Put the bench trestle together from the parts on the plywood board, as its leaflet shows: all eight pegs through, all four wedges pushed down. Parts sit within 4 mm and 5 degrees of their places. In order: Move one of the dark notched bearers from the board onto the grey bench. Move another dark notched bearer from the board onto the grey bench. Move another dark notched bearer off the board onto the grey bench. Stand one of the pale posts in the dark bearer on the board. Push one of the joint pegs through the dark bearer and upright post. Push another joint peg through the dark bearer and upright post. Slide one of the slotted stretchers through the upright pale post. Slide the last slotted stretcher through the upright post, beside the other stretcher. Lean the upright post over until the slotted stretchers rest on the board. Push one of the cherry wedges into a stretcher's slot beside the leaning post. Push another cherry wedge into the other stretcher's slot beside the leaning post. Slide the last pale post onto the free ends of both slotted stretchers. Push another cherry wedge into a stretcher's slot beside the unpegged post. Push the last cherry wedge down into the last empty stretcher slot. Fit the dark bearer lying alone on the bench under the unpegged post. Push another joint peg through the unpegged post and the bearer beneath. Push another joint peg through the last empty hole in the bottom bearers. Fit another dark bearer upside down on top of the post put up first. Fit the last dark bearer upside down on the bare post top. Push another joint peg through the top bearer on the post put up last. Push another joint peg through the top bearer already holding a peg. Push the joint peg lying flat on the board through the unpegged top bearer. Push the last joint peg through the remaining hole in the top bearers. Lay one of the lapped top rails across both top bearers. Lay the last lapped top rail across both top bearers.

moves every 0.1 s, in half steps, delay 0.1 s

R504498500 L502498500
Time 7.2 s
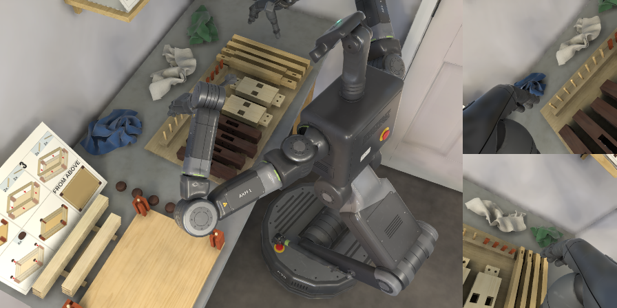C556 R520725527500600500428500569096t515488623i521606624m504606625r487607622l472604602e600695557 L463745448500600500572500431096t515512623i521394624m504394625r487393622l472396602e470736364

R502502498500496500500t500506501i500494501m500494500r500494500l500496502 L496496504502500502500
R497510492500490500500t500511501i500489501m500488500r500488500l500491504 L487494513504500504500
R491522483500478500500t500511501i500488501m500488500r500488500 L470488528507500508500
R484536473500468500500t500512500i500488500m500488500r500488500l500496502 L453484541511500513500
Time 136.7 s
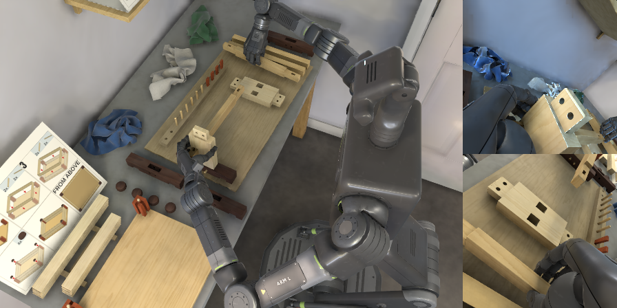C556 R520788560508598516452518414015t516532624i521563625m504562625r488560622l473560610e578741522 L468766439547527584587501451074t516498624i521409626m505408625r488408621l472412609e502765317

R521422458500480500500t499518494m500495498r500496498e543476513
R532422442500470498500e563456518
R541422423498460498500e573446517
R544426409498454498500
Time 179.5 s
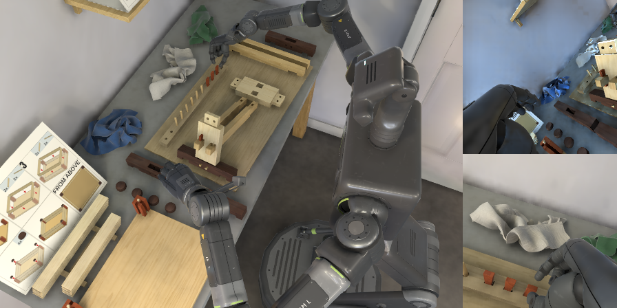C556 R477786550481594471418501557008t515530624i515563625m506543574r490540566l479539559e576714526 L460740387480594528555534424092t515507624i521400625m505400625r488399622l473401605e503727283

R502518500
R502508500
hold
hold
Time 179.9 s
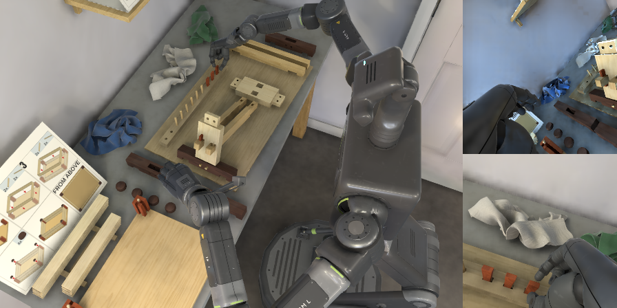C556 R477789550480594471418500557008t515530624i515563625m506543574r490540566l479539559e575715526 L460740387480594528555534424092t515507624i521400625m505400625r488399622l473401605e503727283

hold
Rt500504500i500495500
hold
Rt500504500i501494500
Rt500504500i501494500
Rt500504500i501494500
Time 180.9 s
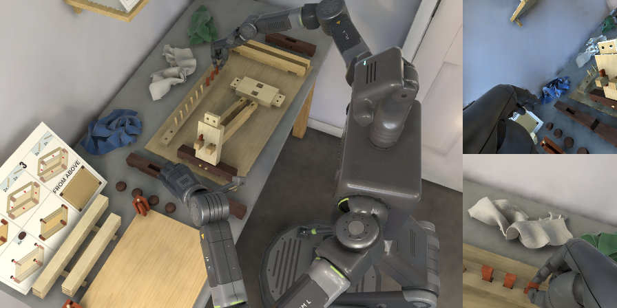C556 R477789550480594471418500557000t515535625i516554626m506543574r490540566l479539559e575715526 L460740387480594528555534424092t515507624i521400625m505400625r488399622l473401605e503727283

Rt501510496i502490496r500500497
Rt501511497i502488496m500500497r500500497l501501498
Rm500500497r500500497l501501498
Rm500500497r500500497l501501498
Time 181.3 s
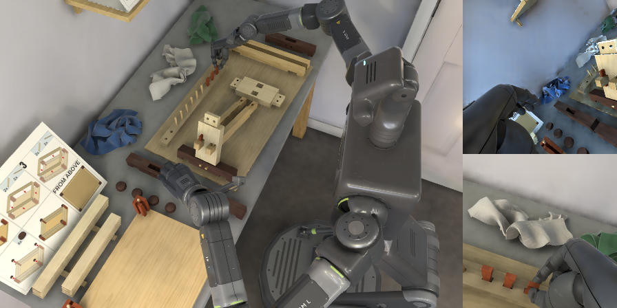C556 R477789550480594471418500557000t515536624i516554626m506543570r490540562l479540556e575715526 L460740387480594528555534424092t515507624i521400625m505400625r488399622l473401605e503727283

hold
Ri502489496m500500497r500501497l500500498
L502500496500502500500
R502492498m500500497r500501497l500500498 L505504486500506502500
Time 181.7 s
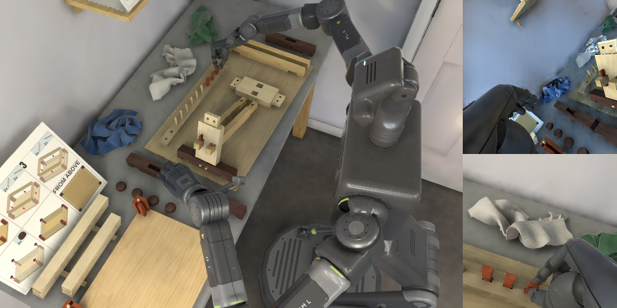C556 R477789550480594471418500557000t515536625i516553626m507543567r490541559l479541553e575715526 L460740387480594528555534424092t515507624i521400625m505400625r488399622l473401605e503727283

R502484498 L512512473500514504500
R502472496m500501498r500501498l500501498 L523526452502526506500
R502464496 L530536434503538510500
R500456496 L533544420503544512500
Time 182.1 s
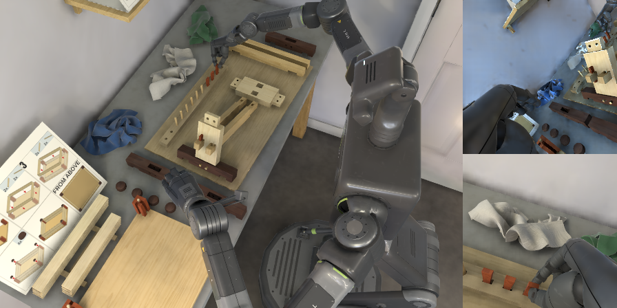C556 R477785550480594471418500557000t515536625i517553626m507544564r490542556l478542551e577713526 L464745380481593531540537416092t515507624i521400625m505400625r488399622l473401605e512726274

R496452494500498500500m500501499r499501499e504478500 L535544419503546512500
R487442491502492500500 L533544420505546512500
R475424486504484500500 L531542422505546512500
R460404479506476500500 L527536432503540510500
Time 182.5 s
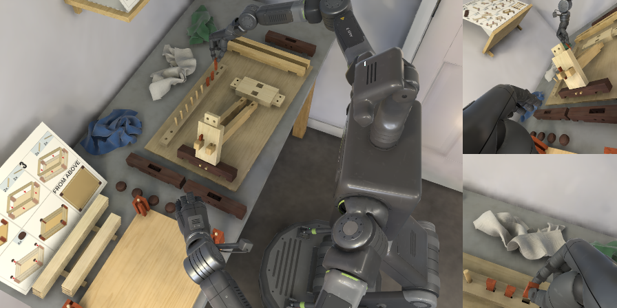C556 R475774549482594472415500553000t515536625i517553626m507545563r490543556l478542551e576710526 L470754365484591539510541409092t515507624i521400625m505400625r488399622l473401605e527723264

R448388471508470499500 L521526450503530508500
R444384466508466499500 L512516471502518504500
R445388460510462501500e443466482 L505508488
R453406451510458501500e446468480 L504502498500504500500
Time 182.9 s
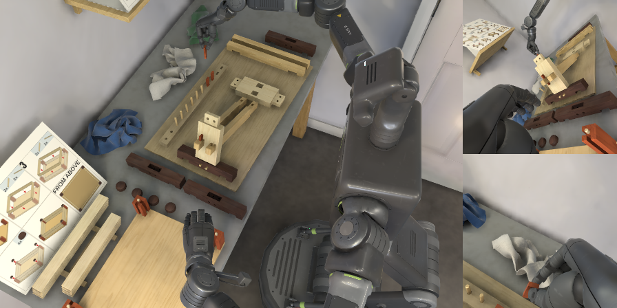C556 R465753542488596474406497533000t515536625i517553626m507545563r490543556l478542551e568704523 L473758358486589542495542409092t515507624i521400625m505400625r488399622l473401605e531721262

R466430440512454501500e455476483 L502498500
R481458429514448501500e469488488
R492478418514442501500e479496491
R500492412514440501500e485498493
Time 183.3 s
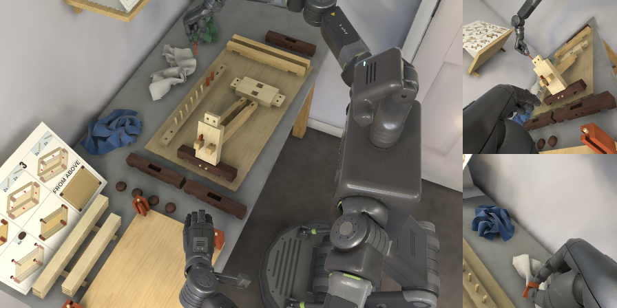C556 R460743529495598480400495498000t515536625i517553626m507545563r490543556l478542551e561701521 L473758358486589543494542409092t515507624i521400625m505400625r488399622l473401605e530721262

R502498410514440501500
R502496408516438501500
R502498408516438501500
R502498408514438501500
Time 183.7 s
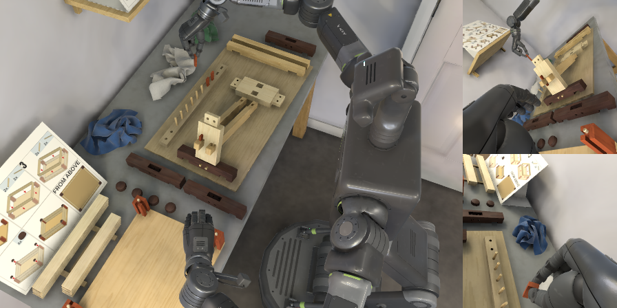C556 R461743512501600490410497457000t515536625i517553626m507545563r490543556l478542551e557701519 L473758358486590542494542409092t515507624i521400625m505400625r488399622l473401605e530722262

R504498408514438501500e467492482
R504498410514440501500
R504496410516440501500
R506500407516440499500
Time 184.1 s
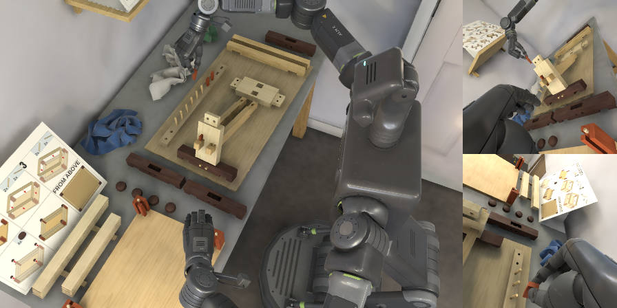C556 R461743495502600501435502424000t515536625i517553626m507545563r490543556l478542551e550699515 L473758358486589542494542409092t515507624i521400625m505400625r488399622l473401605e530721262

R504498408516438501500
R504498410514438501500e454488465
R506498409514438501500e451484461 L502498500
R506498409514440499500
